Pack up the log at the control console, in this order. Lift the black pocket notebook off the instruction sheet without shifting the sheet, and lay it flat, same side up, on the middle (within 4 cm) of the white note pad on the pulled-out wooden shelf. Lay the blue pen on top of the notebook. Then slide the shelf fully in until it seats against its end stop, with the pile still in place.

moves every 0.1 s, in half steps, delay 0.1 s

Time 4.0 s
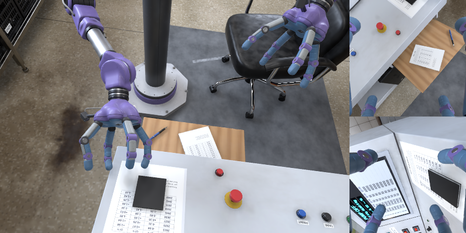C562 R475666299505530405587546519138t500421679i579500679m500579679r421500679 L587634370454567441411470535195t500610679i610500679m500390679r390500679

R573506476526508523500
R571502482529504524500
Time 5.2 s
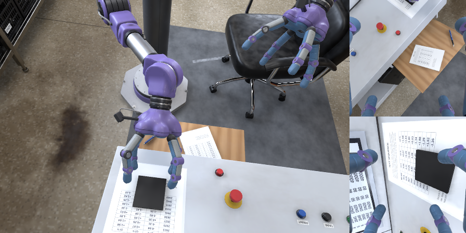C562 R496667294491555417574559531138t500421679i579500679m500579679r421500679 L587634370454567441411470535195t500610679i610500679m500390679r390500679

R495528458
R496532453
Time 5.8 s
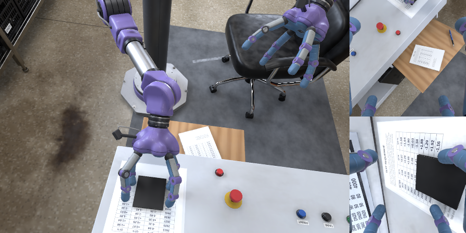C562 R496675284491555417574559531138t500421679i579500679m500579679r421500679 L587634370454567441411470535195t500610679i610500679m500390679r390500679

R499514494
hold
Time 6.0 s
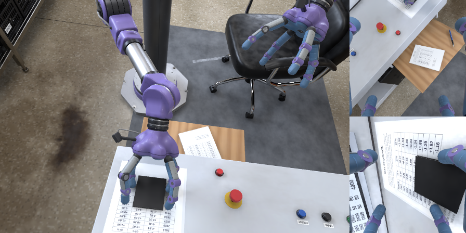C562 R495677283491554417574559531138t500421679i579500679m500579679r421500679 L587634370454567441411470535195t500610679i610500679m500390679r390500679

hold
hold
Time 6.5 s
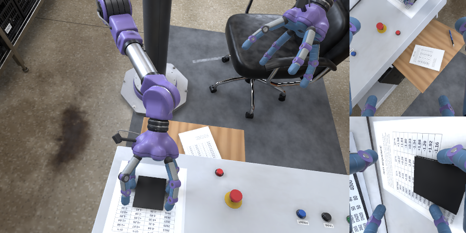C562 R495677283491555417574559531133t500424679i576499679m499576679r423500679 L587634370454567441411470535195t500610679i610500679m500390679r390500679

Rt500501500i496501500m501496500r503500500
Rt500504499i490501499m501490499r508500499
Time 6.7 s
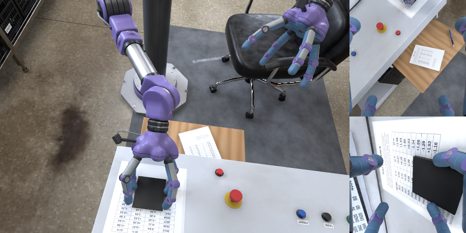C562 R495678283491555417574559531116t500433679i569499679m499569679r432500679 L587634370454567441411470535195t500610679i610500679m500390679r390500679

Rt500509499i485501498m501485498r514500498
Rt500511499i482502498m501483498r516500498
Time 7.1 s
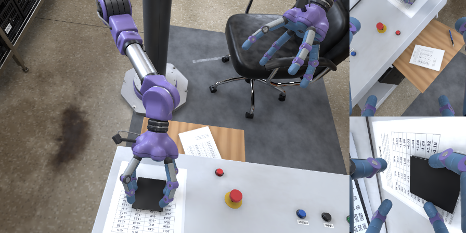C562 R495678283491555417574559531102t500441678i563495679m495563679r445500677 L587634370454567441411470535195t500610679i610500679m500390679r390500679

R500488500i500506500
R500478504i498506500m506498500
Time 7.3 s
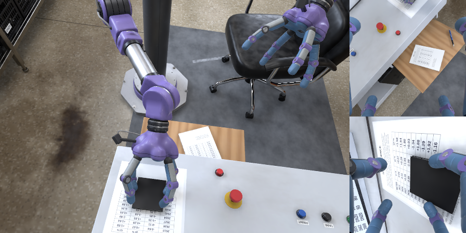C562 R495677283491555417574559531108t500438679i565497679m496565679r440500679 L587634370454567441411470535195t500610679i610500679m500390679r390500679

R500470509m506497500
R501468517i496505500m506495500
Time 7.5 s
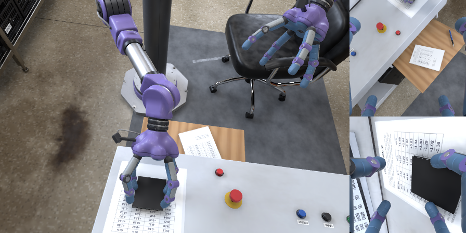C562 R495675283491554417574559531110t500437679i567498679m498567679r437500679 L587634370454567441411470535195t500610679i610500679m500390679r390500679

R503466530i494504500
R504470531i493504499m504493499
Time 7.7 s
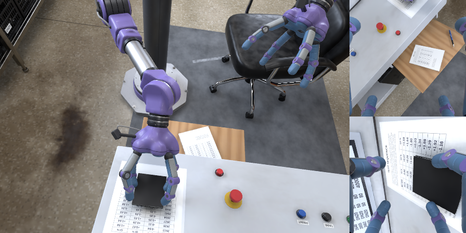C562 R495672285491554417574559531112t500437679i568499679m500568679r437500679 L587634370454567441411470535195t500610679i610500679m500390679r390500679

R502482519i492504499m504492499
Ri491505499m504491499
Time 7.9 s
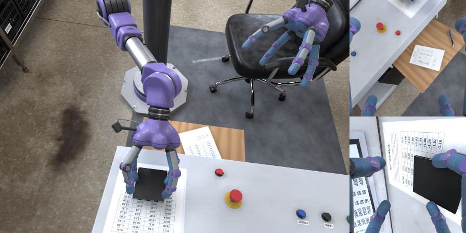C562 R496668288491554417574559531112t500437679i568499680m500568679r437500679 L587634370454567441411470535195t500610679i610500679m500390679r390500679

Ri490505499m504490499
Ri489505498m505489498
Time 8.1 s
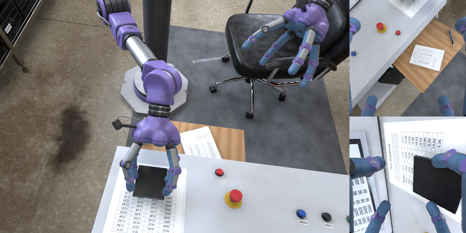C562 R496668289491555417574559531112t500437679i568499679m500568679r437500679 L587634370454567441411470535195t500610679i610500679m500390679r390500679

R504500509500498500500i489505498m505489498
R512502534503490501500i488505498m505488498
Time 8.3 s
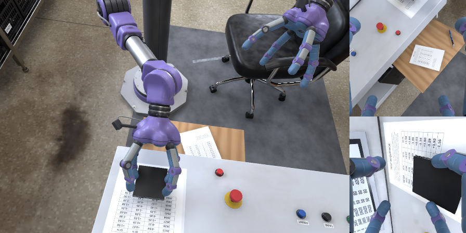C562 R496668289491554417574559531111t500437679i568499679m499567679r437500679 L587634370454567441411470535195t500610679i610500679m500390679r390500679

R520506561504482500500i488506498m506488498
R525512581504476500500i487507498m507487498
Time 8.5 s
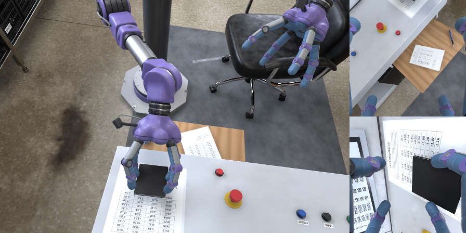C562 R497668292494555417573559533111t500437679i567498679m498567679r437500679 L587634370454567441411470535195t500610679i610500679m500390679r390500679

R530514592505472502500
R533514597507470501500i486507498m507486498
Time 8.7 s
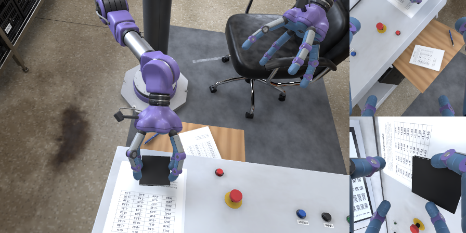C562 R500669300500556417570559540110t500437679i567498679m498567679r437500679 L587634370454567441411470535195t500610679i610500679m500390679r390500679

R534512599507470501500m508486498
R534512599507470501500i485508497m508485497
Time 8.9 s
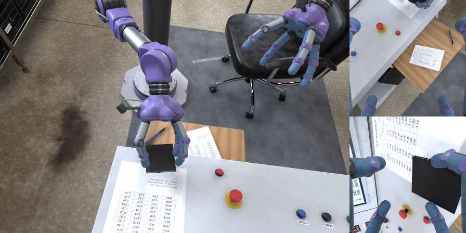C562 R504670310509558419565558549110t500437679i567498679m498567679r437500679 L587634370454567441411470535195t500610679i610500679m500390679r390500679

R534514599507470501500i485509497
R537520596507468501500i484509497m509484497
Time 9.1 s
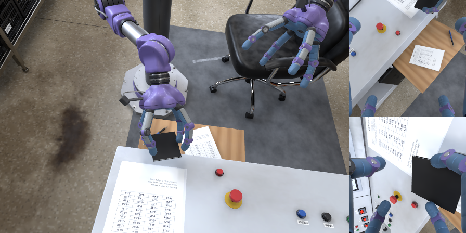C562 R507671321517560422559558557110t500437679i567498679m498566679r437500679 L587634370454567441411470535195t500610679i610500679m500390679r390500679

R540528589509466500500
R548540581509466500500i483510497m510484497
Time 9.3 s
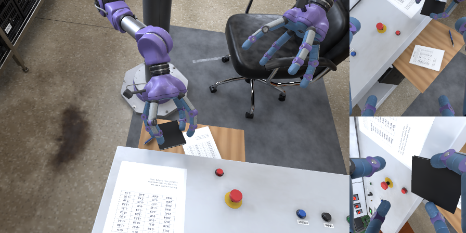C562 R511673331525562425552557564110t500437679i566498679m498566679r437500679 L587634370454567441411470535195t500610679i610500679m500390679r390500679

R552554568510470502500m511483497
R557570550508476503500i482511497
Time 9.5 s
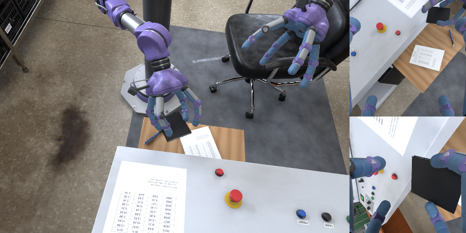C562 R517677340533564431543555571110t500437679i566498679m498566679r437500679 L587634370454567441411470535195t500610679i610500679m500390679r390500679

R558580534506480504500i481511496m511482496
R559586521506484504500m512481496
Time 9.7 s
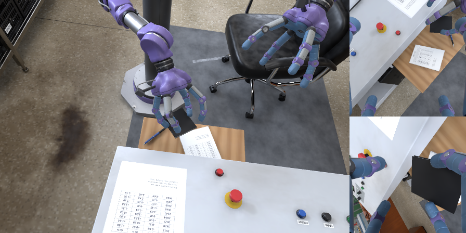C562 R523684346538566436536553576110t500437679i566498679m498566679r437500679 L587634370454567441411470535195t500610679i610500679m500390679r390500679

R560586509506486504500i480512496
R560588505506486504500
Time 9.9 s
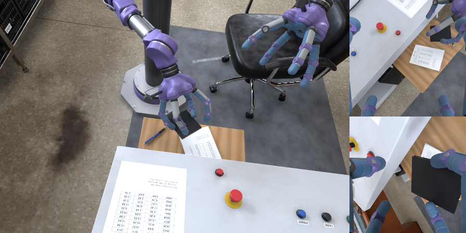C562 R529693349541568439530552580110t500437679i566498679m498566679r437500679 L587634370454567441411470535195t500610679i610500679m500390679r390500679

R557586504506486504500m513480496
R555586505506486504500i479513495
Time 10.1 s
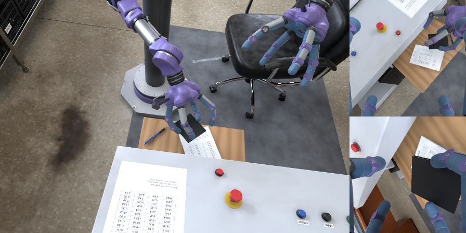C562 R536703349543570443526551582110t500437679i566498679m498566679r437500679 L587634370454567441411470535195t500610679i610500679m500390679r390500679

R554580501505486502500i478513495m514479496
R545570496505488502500i478514495m514479495
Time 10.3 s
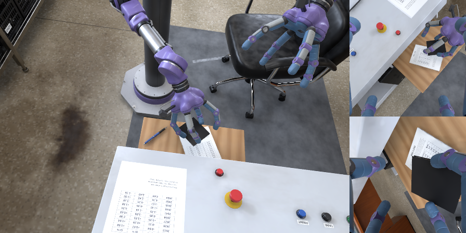C562 R542712350545572447520550584110t500437679i566498679m498566679r437500679 L587634370454567441411470535195t500610679i610500679m500390679r390500679

R534556493503492501500i477514495m515478495
R528546489m515477495
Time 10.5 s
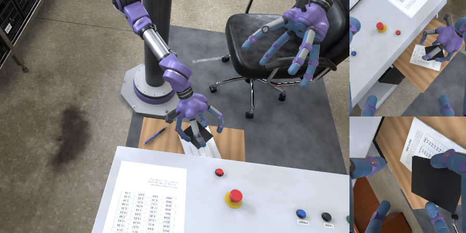C562 R547720350546573450516548586110t500437679i566498679m498566679r437500679 L587634370454567441411470535195t500610679i610500679m500390679r390500679

R523542487i476515494
R520538482m516476494
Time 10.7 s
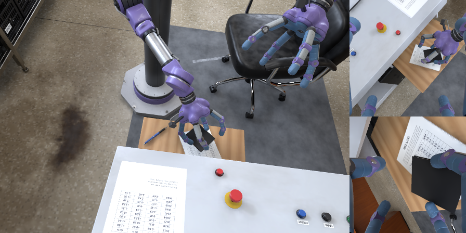C562 R550725349547574451515548587110t500437679i566498679m498566679r437500679 L587634370454567441411470535195t500610679i610500679m500390679r390500679

R519536480i475516494
R517532481m516475494
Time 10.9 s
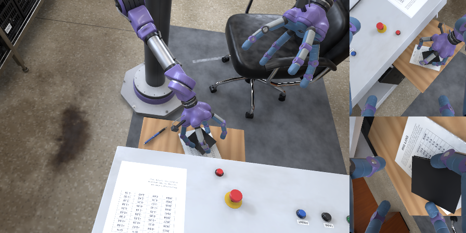C562 R552729347547574451515548587110t500437679i566498679m498566679r437500679 L587634370454567441411470535195t500610679i610500679m500390679r390500679

R513526485i474516494m517475494
R507512492i474517493m517474493
